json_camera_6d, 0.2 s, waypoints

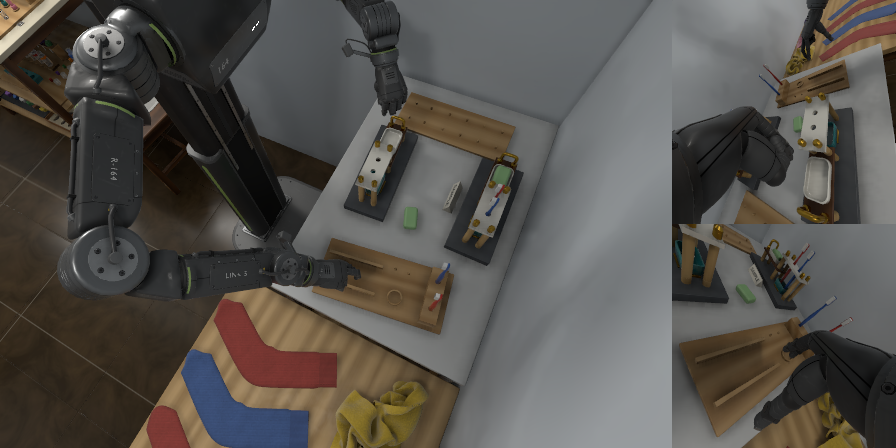R -3 124 883, 8 39 92, 99 -14 -2, 81, tips 13 -11 103, 20 89 104, 5 89 105, -8 34 56, -18 33 50. L 121 -281 934, 6 41 91, -28 -87 41, 0, tips 20 -39 69, 14 -42 105, 5 -37 64, -9 -34 57, -19 -32 52. Base. Camera 978, -8 -39 -92
{"right": {"position": [-0.003, 0.124, 0.883], "rotation": [-0.120, -0.909, 0.399, 0.990, -0.141, -0.023], "gripper": 0.081, "thumb": [0.013, -0.011, 0.103], "index": [0.020, 0.089, 0.104], "middle": [0.005, 0.089, 0.105], "ring": [-0.008, 0.034, 0.056], "little": [-0.018, 0.033, 0.050]}, "left": {"position": [0.121, -0.281, 0.934], "rotation": [-0.957, 0.283, -0.060, -0.282, -0.867, 0.410], "gripper": 0.000, "thumb": [0.020, -0.039, 0.069], "index": [0.014, -0.042, 0.105], "middle": [0.005, -0.037, 0.064], "ring": [-0.009, -0.034, 0.057], "little": [-0.019, -0.032, 0.052]}, "base": [0.000, 0.000, 0.000]}

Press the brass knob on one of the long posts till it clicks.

{"right": {"position": [-0.003, 0.124, 0.883], "rotation": [-0.120, -0.909, 0.399, 0.990, -0.141, -0.023], "gripper": 0.081, "thumb": [0.013, -0.011, 0.103], "index": [0.020, 0.089, 0.105], "middle": [0.005, 0.089, 0.105], "ring": [-0.008, 0.034, 0.055], "little": [-0.018, 0.033, 0.049]}, "left": {"position": [0.108, -0.250, 0.929], "rotation": [-0.957, 0.283, -0.060, -0.282, -0.867, 0.410], "gripper": 0.000, "thumb": [0.017, -0.037, 0.067], "index": [0.014, -0.041, 0.105], "middle": [0.005, -0.037, 0.062], "ring": [-0.009, -0.034, 0.055], "little": [-0.018, -0.032, 0.050]}, "base": [-0.001, 0.001, 0.000]}
